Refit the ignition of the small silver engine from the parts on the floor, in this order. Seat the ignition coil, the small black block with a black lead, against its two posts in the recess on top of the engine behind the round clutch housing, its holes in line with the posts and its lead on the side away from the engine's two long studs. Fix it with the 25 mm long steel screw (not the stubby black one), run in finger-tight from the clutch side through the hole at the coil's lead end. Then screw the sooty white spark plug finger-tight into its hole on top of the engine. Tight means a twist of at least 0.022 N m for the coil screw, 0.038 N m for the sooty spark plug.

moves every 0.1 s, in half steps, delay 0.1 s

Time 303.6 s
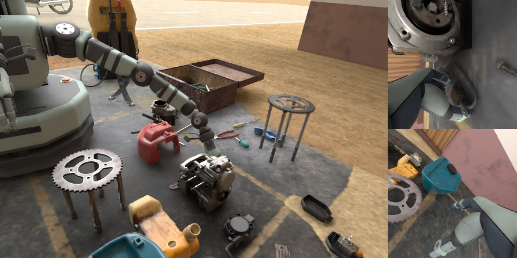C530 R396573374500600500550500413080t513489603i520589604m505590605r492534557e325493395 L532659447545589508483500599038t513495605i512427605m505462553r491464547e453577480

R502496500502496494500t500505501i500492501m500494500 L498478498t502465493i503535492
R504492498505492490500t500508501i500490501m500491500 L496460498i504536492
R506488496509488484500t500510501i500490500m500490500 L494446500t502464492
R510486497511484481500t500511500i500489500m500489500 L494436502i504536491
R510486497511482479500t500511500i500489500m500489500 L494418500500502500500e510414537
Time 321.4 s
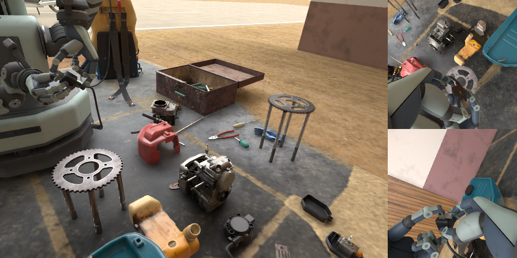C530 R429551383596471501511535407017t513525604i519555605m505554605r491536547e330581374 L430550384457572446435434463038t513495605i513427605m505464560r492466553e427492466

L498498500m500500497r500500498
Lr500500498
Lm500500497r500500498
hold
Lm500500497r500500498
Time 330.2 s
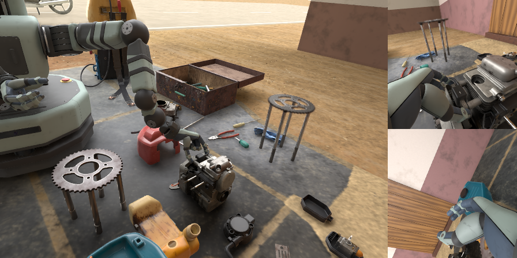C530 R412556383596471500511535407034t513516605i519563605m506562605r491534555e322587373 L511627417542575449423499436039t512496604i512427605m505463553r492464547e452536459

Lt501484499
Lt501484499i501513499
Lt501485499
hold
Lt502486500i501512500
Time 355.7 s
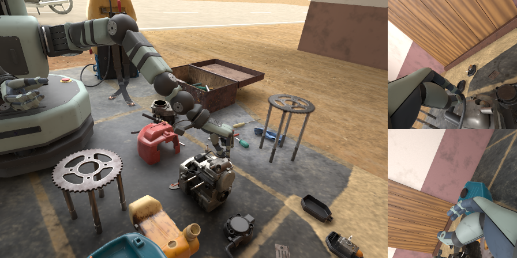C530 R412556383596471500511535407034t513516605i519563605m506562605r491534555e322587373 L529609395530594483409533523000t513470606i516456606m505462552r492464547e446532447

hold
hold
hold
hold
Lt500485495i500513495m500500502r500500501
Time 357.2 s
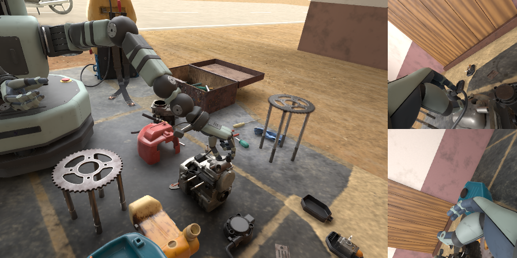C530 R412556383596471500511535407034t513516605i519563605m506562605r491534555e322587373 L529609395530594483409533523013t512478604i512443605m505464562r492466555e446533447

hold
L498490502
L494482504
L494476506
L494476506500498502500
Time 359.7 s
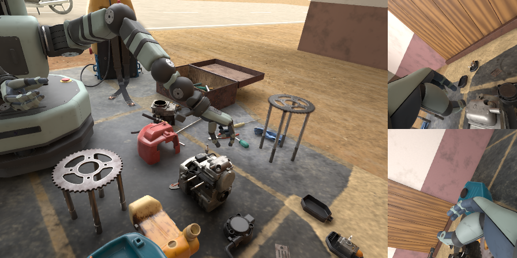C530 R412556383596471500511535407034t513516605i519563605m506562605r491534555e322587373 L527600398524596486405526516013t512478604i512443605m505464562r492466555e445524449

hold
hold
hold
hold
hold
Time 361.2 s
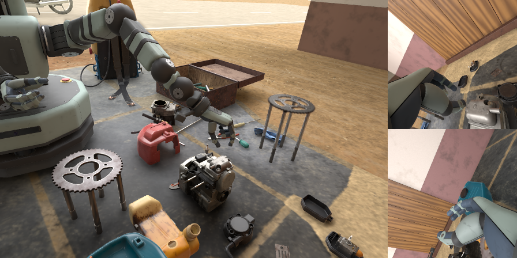C530 R412556383596471500511535407034t513516605i519563605m506562605r491534555e322587373 L527600398524596486405526516013t512478604i512443605m505464562r492466555e445524449

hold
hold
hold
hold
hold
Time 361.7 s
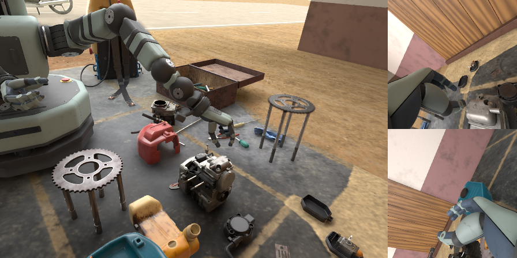C530 R412556383596471500511535407034t513516605i519563605m506562605r491534555e322587373 L527600398524596486405526516013t512478604i512443605m505464562r492466555e445524449

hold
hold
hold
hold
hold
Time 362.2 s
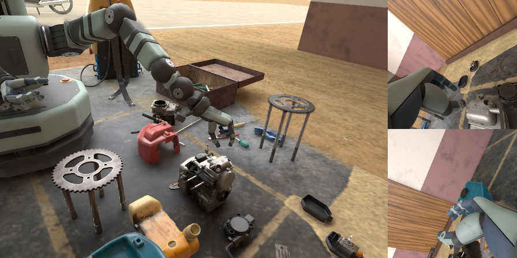C530 R412556383596471500511535407034t513516605i519563605m506562605r491534555e322587373 L527600398524596486405526516013t512478604i512443605m505464562r492466555e445524449

L496498506498496500500t500504500i500496500
L489502511494490502500t500508500i500492500
L483504519490482503500t500511500i500489500
L479506525486478503500t500512500i500489500
L474508529484474503500t500512500i500489500
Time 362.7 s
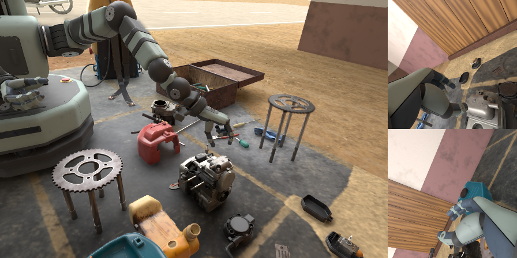C530 R412556383596471500511535407034t513516605i519563605m506562605r491534555e322587373 L524601402524595482403525502028t512488605i513433605m505464563r492466555e445522451

L474508533484472505500t500512500i500489500
L474508531484474505500t500511500i500489500
L474510533482474505500
L472510532482472505500
L472512530484472505500
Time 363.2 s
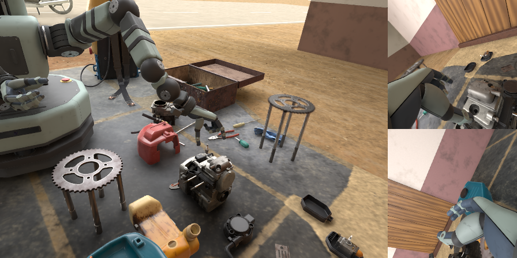C530 R412556383596471500511535407034t513516605i519563605m506562605r491534555e322587373 L517604411525593473405518473050t512503605i512419605m505464563r492466555e446519457

L474514529484474505500
L474520529484474505500
L476526529484472507500
L479532523484474505500
L479538521484476505500
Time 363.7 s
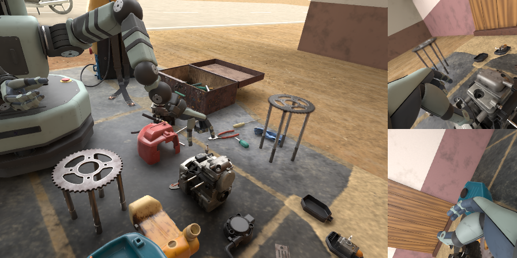C530 R412556383596471500511535407034t513516605i519563605m506562605r491534555e322587373 L510611418528589465415506448050t512503605i512418605m505464563r492466555e448521460

L481536517486478505500e512526503
L485528513490482503500e510524501
L491518510494488502500
L496508504
hold
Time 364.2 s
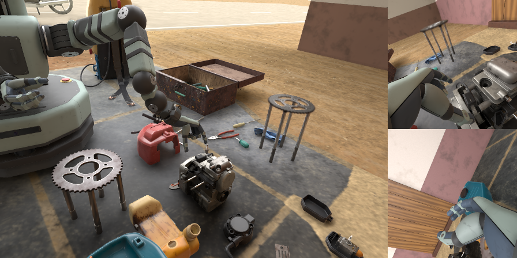C530 R412556383596471500511535407034t513516605i519563605m506562605r491534555e322587373 L507618421531587462423499436050t512503605i512418605m505464563r492466555e450526460

hold
hold
L500506498500504498500
L502514496502508496500
L502522494504512494500
L504522492504514492500
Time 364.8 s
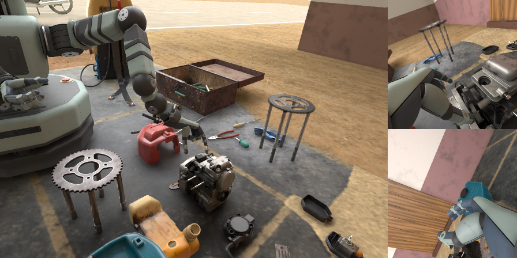C530 R412556383596471500511535407034t513516605i519563605m506562605r491534555e322587373 L508620420531587462420501439050t512503605i512418605m505464563r492466555e451528459

L504520494502512492500
L504516494502508494500
L504514494
L504512494
L504510494
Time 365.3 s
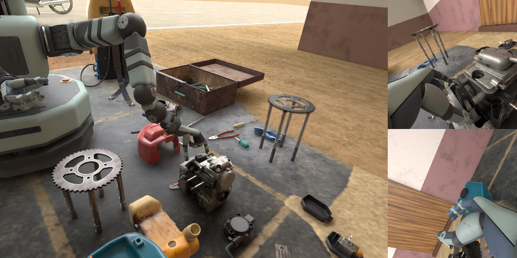C530 R412556383596471500511535407034t513516605i519563605m506562605r491534555e322587373 L509626418532587461416506446050t512503605i512418605m505464563r492466555e451532456

L504508494
L502506496
hold
hold
hold
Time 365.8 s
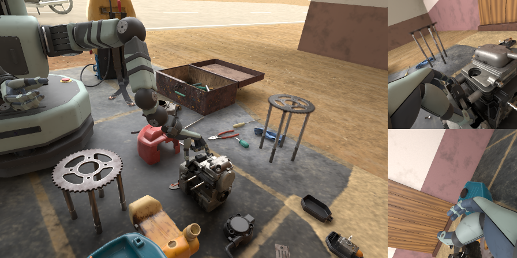C530 R412556383596471500511535407034t513516605i519563605m506562605r491534555e322587373 L510628417532587461416506446050t512503605i512418605m505464563r492466555e451534455

L500498502498500504500t500499500i500502500
L500500502496500506500t500494501i500508501m500500499r500500499
L502502502496500506500t500499500i500501500m500499500r500500501
L502500500498500506500m500499500r500500501
L502498502498500504500m500500501
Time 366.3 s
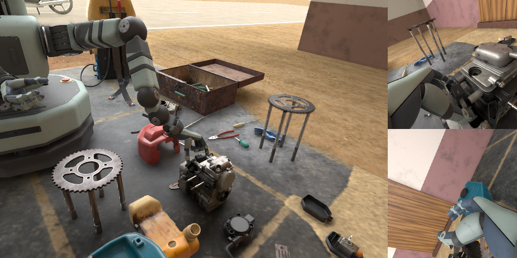C530 R412556383596471500511535407034t513516605i519563605m506562605r491534555e322587373 L510629418528587459416502446046t512501605i512422606m505463562r492466555e451534457

hold
L498498500r500500499
Lm500500499
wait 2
Lt500497500i500504500
Lt500496500i500506500
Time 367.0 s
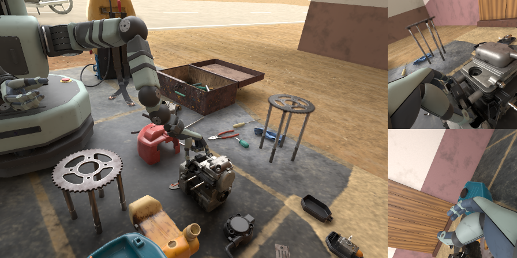C530 R412556383596471500511535407034t513516605i519563605m506562605r491534555e322587373 L510629418527587459416500446048t512502605i512420605m505463562r492466555e452533457

Lt500496500
Lt500496500i500506500
Lt500496500i500500501
Lt500501500i500502500
Lt501493500i501510500m500500499
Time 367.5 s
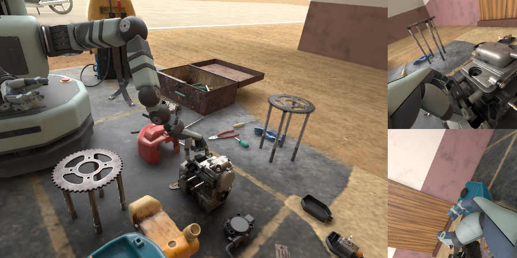C530 R412556383596471500511535407034t513516605i519563605m506562605r491534555e322587373 L510629418527587459416500446041t512497605i512424606m505463562r492466555e452533457

Lt501484500i502519499m500500497r500500497
Lt501477499i502523498
Lm500500497
Lt501477498i501523497m500500497r500500498
Lr500500498
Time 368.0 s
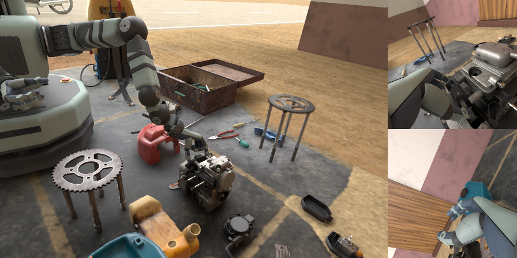C530 R412556383596471500511535407034t513516605i519563605m506562605r491534555e322587373 L510629418527587459416500446038t512496605i512427605m505463558r492466552e452533457

Lm500500497r500500498
Lr500500498
hold
Lm500500498r500499498
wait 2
L500496500504496502500m500499499r500499499
L500492500506490504500
L502490498506486504500
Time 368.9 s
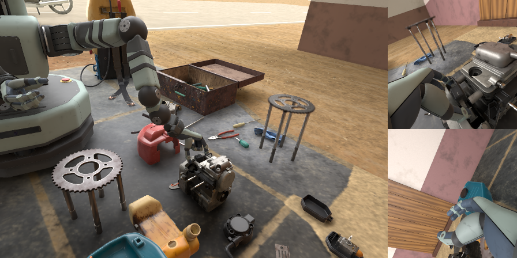C530 R412556383596471500511535407034t513516605i519563605m506562605r491534555e322587373 L510628418527588461417500444039t512496605i512427605m505463553r492465548e451534456

L502488498506486504500
L502490498504490504500
L502494496
hold
L500496500
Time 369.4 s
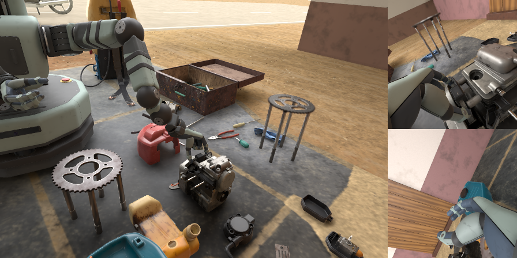C530 R412556383596471500511535407034t513516605i519563605m506562605r491534555e322587373 L511627417527590466422499437039t512496605i512428605m505462553r492464548e450534452

hold
hold
L502496500t501479499i502521498r500499499
L502496498t501481499i502519498
L502496498t501483499i502517499
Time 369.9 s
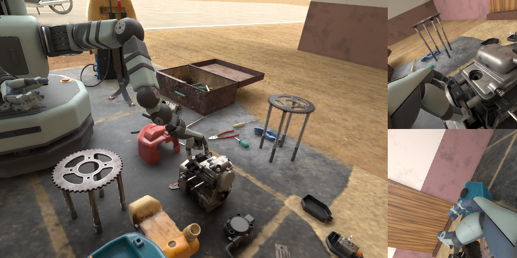C530 R412556383596471500511535407034t513516605i519563605m506562605r491534555e322587373 L511627417527590466422499437039t512497605i512428605m505462553r492464547e450534452

L502496498t501484499i502516499
Li502515499
Lt502485500i502514499
hold
L502496498500500498500i501513499
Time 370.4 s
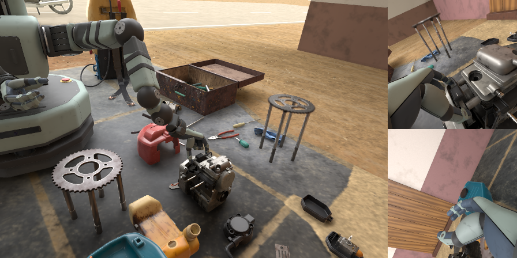C530 R412556383596471500511535407034t513516605i519563605m506562605r491534555e322587373 L511627417527590466422499437040t511497605i512428605m505462553r492463547e450534452

hold
L500496498t502485500
L500498498500500500500t502489500i501509500
Lt501496500i501503500
Lt500501500i501500500
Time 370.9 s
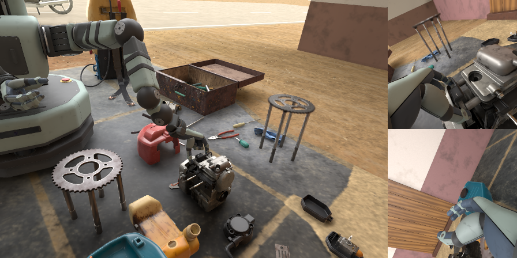C530 R412556383596471500511535407034t513516605i519563605m506562605r491534555e322587373 L511627417527590467423500437041t511498604i511428605m505462553r492463547e449535452

Li500499500
Lt500501500
Lt501501500i500499500
Lt501503500i500497500
Lt501504500i501493500m500501503r500501502
Lt501503500i501492500m500500505r500502505
